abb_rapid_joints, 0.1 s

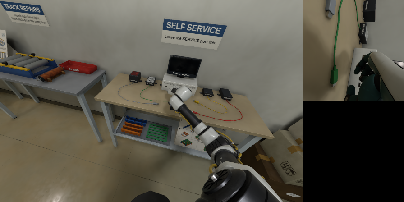R joints 17 49 91 14 -54 -17, 537 -610 45, 15 -70 -69, 98 19 2, 15, tips 17 26 107, 17 68 108, 6 44 74, -10 40 66, -22 39 60. Torso joints 244. Base. Head -35 35. Camera 125 -56 548, 59 -47 -66, -57 -82 7
MoveAbsJ [16.8,49.2,91.4,14.3,-53.5,-17.0], vmax, fine, tool0;
g_MoveTo 15.4;
Set_thumb [17.3,25.5,106.9];
Set_index [17.1,68.1,107.7];
Set_middle [6.5,43.6,74.2];
Set_ring [-10.0,40.2,65.9];
Set_little [-21.7,39.1,59.9];
Set_torso [243.5];
Set_base [0.0,0.0,0.0];
Set_head [-35.3,35.0];

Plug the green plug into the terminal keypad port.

MoveAbsJ [22.5,41.4,89.4,1.5,-61.6,-12.0], vmax, fine, tool0;
g_MoveTo 15.7;
Set_thumb [17.2,25.5,106.8];
Set_index [17.1,68.2,107.7];
Set_middle [6.5,43.6,74.3];
Set_little [-21.6,39.1,60.0];
Set_base [0.0,-0.1,0.0];
